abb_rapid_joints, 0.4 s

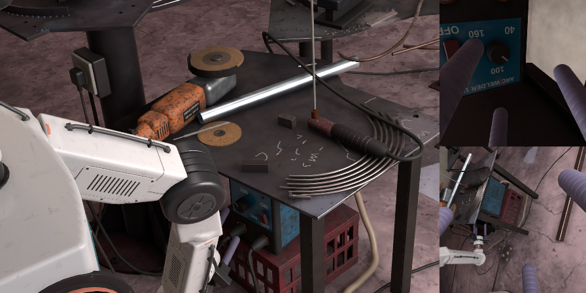R joints 144 64 17 96 18 -44 98, 681 -332 736, 50 75 -44, 82 -57 -2, 116. L joints 62 -5 -21 70 19 100 -1, 575 481 292, 79 61 0, -60 77 -22, 80. Torso joints 410. Camera -13 -632 1377, 39 72 -57, 85 -53 -8
T_ROB_R: MoveAbsJ [143.8,64.3,17.1,96.1,17.7,-44.3,98.3], vmax, fine, tool0;
T_ROB_R: g_MoveTo 116.0;
T_ROB_L: MoveAbsJ [62.1,-4.9,-20.8,69.8,19.0,100.0,-1.1], vmax, fine, tool0;
T_ROB_L: g_MoveTo 80.2;
Set_torso [410.3];

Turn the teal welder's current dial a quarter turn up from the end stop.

T_ROB_L: MoveAbsJ [62.8,-5.4,-18.4,70.1,22.6,100.3,-3.9], vmax, fine, tool0;
